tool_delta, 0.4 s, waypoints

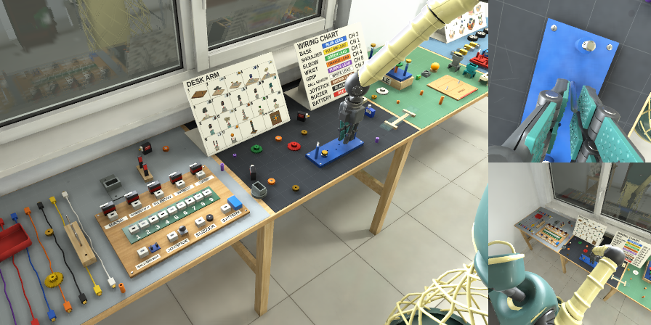R 401 958 1236, 0 100 0, 61 0 -80, 14. Base. Camera 1017, 0 66 75, 100 0 0

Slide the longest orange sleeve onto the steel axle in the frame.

R500500482500500500499 B500500500
